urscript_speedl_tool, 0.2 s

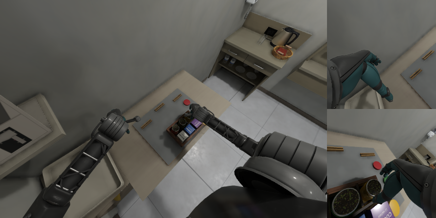R 212 808 397, -2 100 -1, 14 1 99, 71, tips 15 3 125, 24 89 125, 6 90 126, -10 41 61. L -210 570 228, 0 100 0, 55 0 -83, 96, tips 15 12 123, 21 -106 124, 4 -106 125, -13 -107 122. Base. Camera 927, 0 88 47, 100 0 0

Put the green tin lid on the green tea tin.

speedl(in_tool([-0.120, 0.149, -0.013, -0.01, -0.04, -0.03]), a=5) # right
rq_move(66) # right
set_thumb([-0.001, 0.005, 0.001]) # right
set_index([0.000, 0.000, 0.000]) # right
set_middle([0.000, 0.000, 0.000]) # right
set_ring([0.000, -0.002, 0.008]) # right
speedl(in_tool([0.000, 0.000, 0.000, 0.00, 0.00, 0.00]), a=5) # left
rq_move(0) # left
set_thumb([0.000, 0.000, 0.000]) # left
set_index([0.000, 0.000, 0.000]) # left
set_middle([0.000, 0.000, 0.000]) # left
set_ring([0.000, 0.000, 0.000]) # left
set_base([0.000, 0.000, 0.00])
